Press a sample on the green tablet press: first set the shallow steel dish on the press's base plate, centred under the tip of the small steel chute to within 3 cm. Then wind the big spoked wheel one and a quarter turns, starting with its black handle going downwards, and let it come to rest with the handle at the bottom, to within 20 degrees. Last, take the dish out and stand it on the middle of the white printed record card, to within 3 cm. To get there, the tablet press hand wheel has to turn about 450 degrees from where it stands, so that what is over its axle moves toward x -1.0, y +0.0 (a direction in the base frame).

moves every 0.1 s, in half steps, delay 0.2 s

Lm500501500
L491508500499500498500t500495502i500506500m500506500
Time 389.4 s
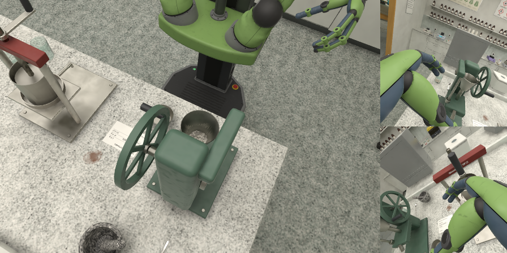C562 R424631436565549442426521436118t515472641i523610644m506610644e454599569 L583623385420557483491517598118t515527641i523390644m506390644e645611512

L479520500498502497500t500489502i500512500m500512500
L456542500496506493500t500489502i500512500m500512500
L436562500496508489500t500492503i500512500m500512500
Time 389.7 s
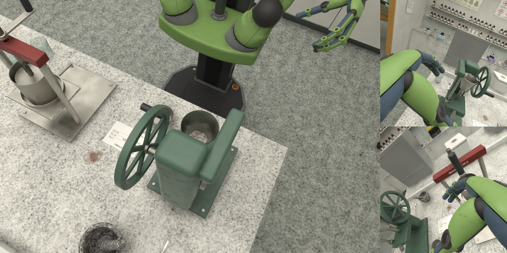C562 R424631436565549442426521436118t515472641i523610644m506610644e454599569 L583623385420558483491517598116t515525642i523394644m506394644e644611512

L418580498494510485500t500490500i500512500m500512500
L405592499492512482500t500492499i500512500m500512500
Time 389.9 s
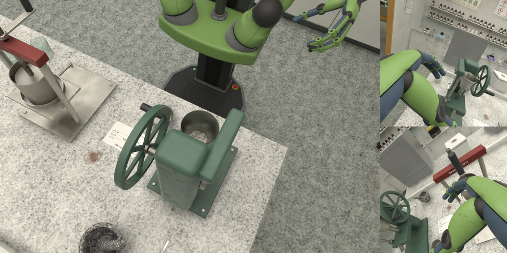C562 R424631436565549442426521436118t515472641i523610644m506610644e454599569 L579627385421559484493518598099t515517643i523402644m506402644e645611511

L399598500491514480500i500512500m500512500
L397602501491514480500t500495500i500512500m500512500
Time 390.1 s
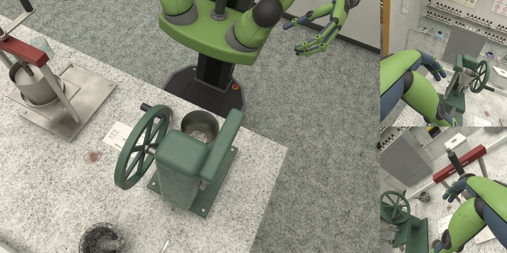C562 R424631436565549442426521436118t515472641i523610644m506610644e454599569 L573634385423562485497520598085t515510645i523410644m506410644e645610508

L395602502490514478500t500492499i500512500m500512500
L395604502490516478500t500491500i500512500m500512500
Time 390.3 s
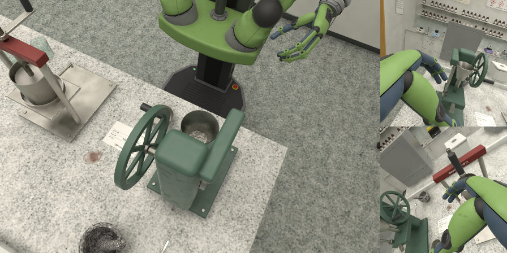C562 R424631436565549442426521436118t515472641i523610644m506610644e454599569 L565642385426566486502523597079t515512646i523418644m506418644e645608503

L395602502489516476500t500493501i500505500m500505500
L396604504489518476500t500490501i500504500m500504500
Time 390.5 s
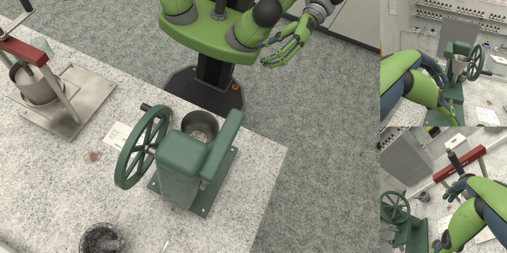C562 R424631436565549442426521436118t515472641i523610644m506610644e454599569 L556650385430570487507525597063t515504645i523426644m506426644e644606497

L396604504488518475500t500490501
L397604505487520473500t500489501
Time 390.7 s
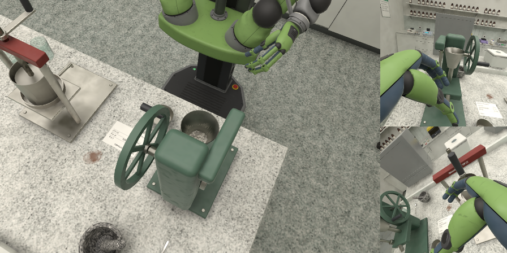C562 R424631436565549442426521436118t515472641i523610644m506610644e454599569 L548659385434574488514527595055t515500645i523430644m506430644e641603490

L398604507487520473500t500497500i500503499m500502499
L400606510487520473500t500488502i499509498m500505499
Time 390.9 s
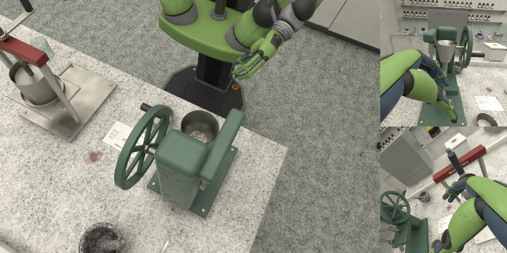C562 R424631436565549442426521436118t515472641i523610644m506610644e454599569 L540668385439578489521529594047t515493646i523431644m506431644e637600481

L399606513484520472500t500497500i500499500m501500500
R501498502 L401608517483522473500t500491501i500502500m500501500
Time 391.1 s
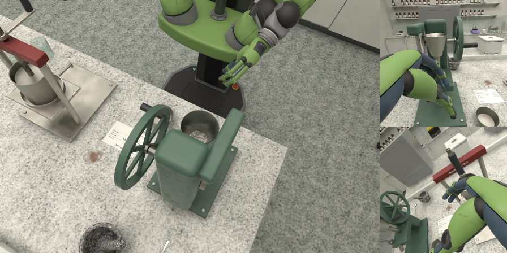C562 R424631436565549442426521436118t515472641i523610644m506610644e454599569 L532676386445583490528530591042t515490646i523433643m506432643e630597473

L402608518483524473500t500502499i501495501m500497501
L404610522481524474500
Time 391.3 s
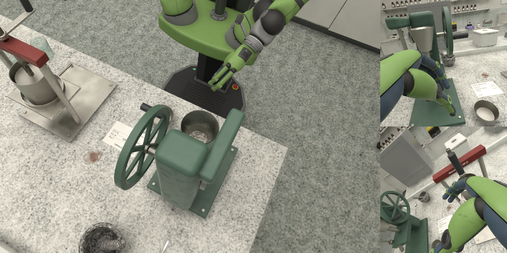C562 R424631436565549442426521436118t515472641i523610644m506610644e454599569 L524685387451586489536531588035t515485647i523435643m506434643e621595464

L406612525481524474500
L408614529478524473500i500499500
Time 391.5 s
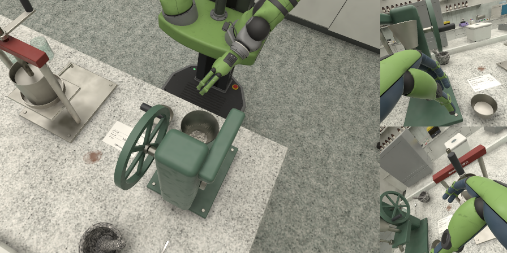C562 R424631436565549442426521436118t515472641i523610644m506610644e454599569 L517694388457589488544532584036t515484647i523434643m506433644e611594456

L414610530479526475500
L419606532477524476500
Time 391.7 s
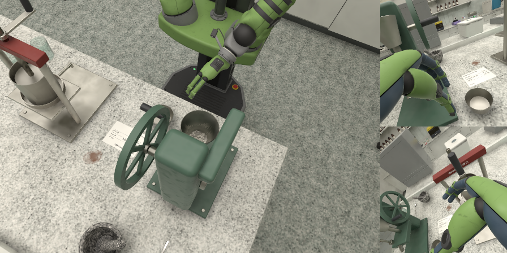C562 R424631436565549442426521436118t515472641i523610644m506610644e454599569 L509704390463592486552533579039t515486646i523432644m506432644e600594448

L432590529480522481500
L448574525484518484500
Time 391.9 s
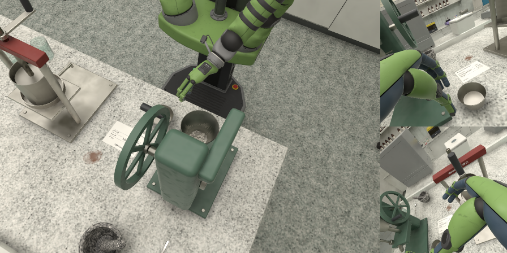C562 R424631436565549442426521436118t515472641i523610644m506610644e454599569 L503713392469593483560534573039t515486646i523432644m506432644e588596441

L466548517488512491500
L483526510
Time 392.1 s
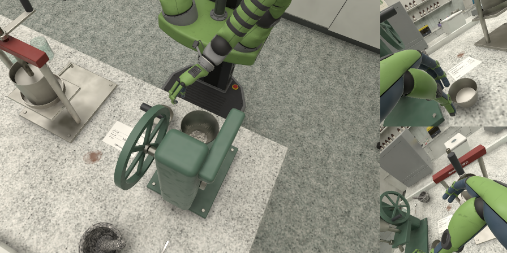C562 R424631436565549442426521436118t515472641i523610644m506610644e454599569 L497721394473594479566534567039t515486646i523432644m506432644e579599437

hold
hold
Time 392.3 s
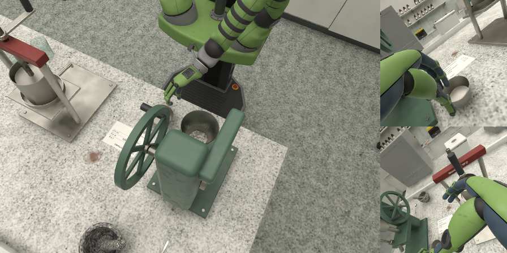C562 R424631436565549442426521436118t515472641i523610644m506610644e454599569 L494725395475594477569534564039t515486646i523432644m506432644e574600436

hold
hold
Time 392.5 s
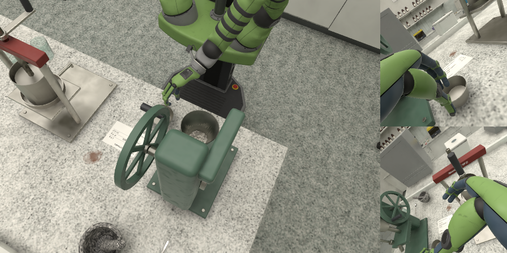C562 R424631436565549442426521436118t515472641i523610644m506610644e454599569 L494725395475594477570534563039t515486646i523432644m506432644e574600435

hold
hold
L504496502
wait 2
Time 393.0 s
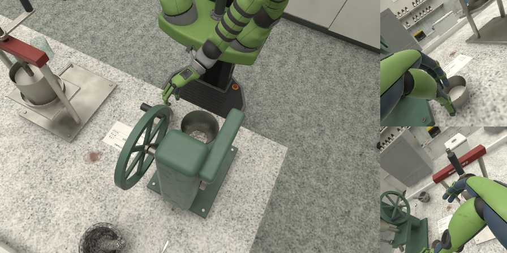C562 R424631436565549442426521436118t515472641i523610644m506610644e454599569 L494725395475594477570534563039t515486646i523432644m506432644e574600435

L504498502
hold
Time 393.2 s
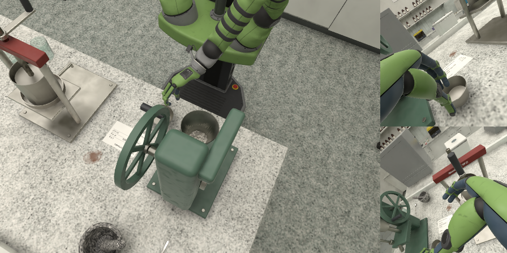C562 R424631436565549442426521436118t515472641i523610644m506610644e454599569 L494725395475594477570534563039t515486646i523432644m506432644e574600436

hold
L503502501t500499500m500501500
L498514497499500503500t500495500i500505500m500505500
L494532490496500505500
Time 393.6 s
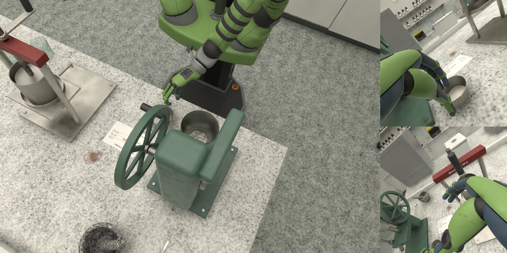C562 R424631436565549442426521436118t515472641i523610644m506610644e454599569 L494725395475594477570534563039t515486646i523432644m506432644e574600435

L488556484495500507500t500495500m500505500
L485570481492500507500t500495500i500505500m500505500
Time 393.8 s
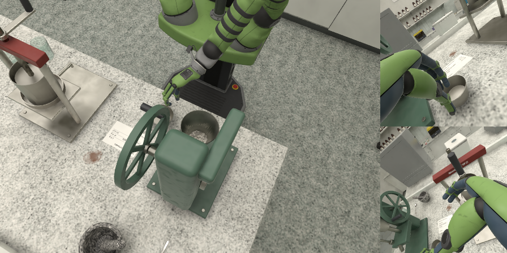C562 R424631436565549442426521436118t515472641i523610644m506610644e454599569 L493727395474594476569535563031t515482647i523436644m506436644e572602434

L486570483495500507500t499495500m500505500
L489556488t499495500i500505500m500505500
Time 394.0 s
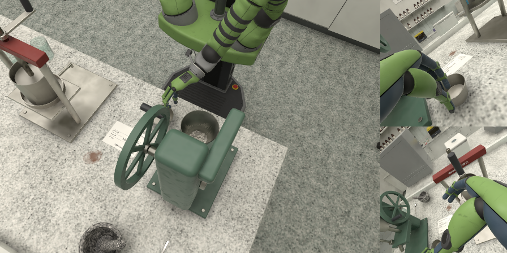C562 R424631436565549442426521436118t515472641i523610644m506610644e454599569 L492732393472593475569538562026t515479647i523438644m506438644e567605429

L494534494498500504500t500495500i500505500m500506500
Lt500495500i500505500m500506500
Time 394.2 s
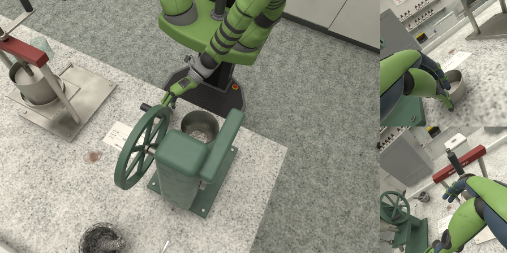C562 R424631436565549442426521436118t515472641i523610644m506610644e454599569 L491738391471592474568539562020t515476647i523441644m506442644e563610425

Lt500496500i500505500m500506500
Lt500496499i500505500m500506499
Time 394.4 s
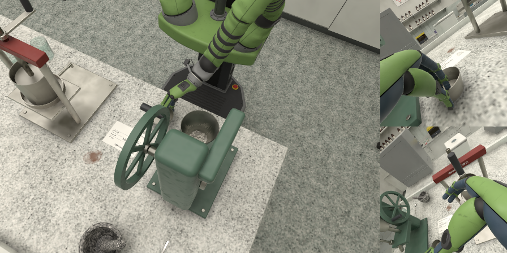C562 R424631436565549442426521436118t515472641i523610644m506610644e454599569 L490740391470592473568540561013t515473647i523444644m506446644e561612423

Lt500501500i500505500m500501500
Li500502500
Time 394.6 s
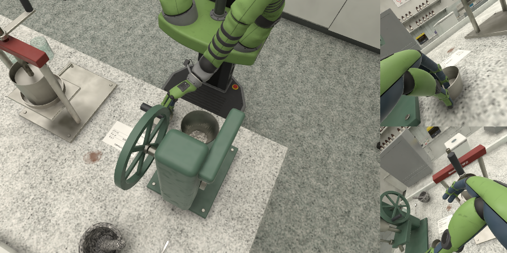C562 R424631436565549442426521436118t515472641i523610644m506610644e454599569 L490740391470591473568541561009t515472646i524447644m506448644e561612423

Lt501490500i498505498m500504498
Lt502478498i497510495m500508496
Lt501478498i498511495
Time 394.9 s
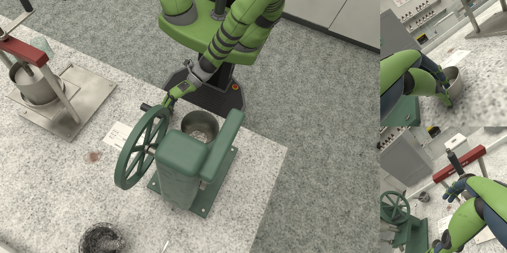C562 R424631436565549442426521436118t515472641i523610644m506610644e454599569 L490740391470591473568541561009t515473647i524449644m506448644e561612423

Li498512495m499509496
Lt501482497i497515493m499511495
